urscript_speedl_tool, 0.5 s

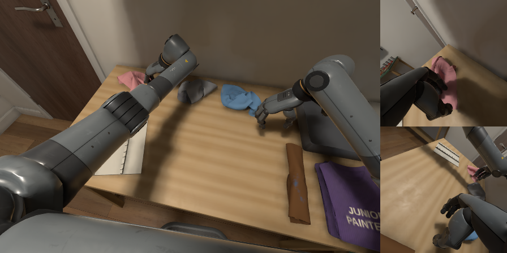R 285 479 344, 25 97 -6, -93 26 27, 53, tips 17 12 124, 27 81 125, 6 81 125, -16 81 121. L -141 542 620, 3 100 -1, 97 -3 -23, 32, tips 17 -22 124, 26 -71 124, 6 -71 125, -15 -72 121. Base. Head 8 55. Camera 580, 0 82 57, 100 0 0

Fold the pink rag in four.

speedl(in_tool([0.000, 0.000, 0.000, 0.00, 0.00, 0.00]), a=5) # right
rq_move(115) # right
set_thumb([0.000, 0.000, 0.000]) # right
set_index([0.000, 0.000, 0.000]) # right
set_middle([0.000, 0.000, 0.000]) # right
set_ring([0.000, 0.000, 0.000]) # right
speedl(in_tool([0.003, -0.002, 0.010, 0.00, 0.00, 0.00]), a=5) # left
rq_move(170) # left
set_thumb([0.000, 0.000, 0.000]) # left
set_index([0.000, 0.000, 0.000]) # left
set_middle([0.000, 0.000, 0.000]) # left
set_ring([0.000, 0.000, 0.000]) # left
set_base([0.000, 0.000, 0.000])
set_head([0.00, 0.00])
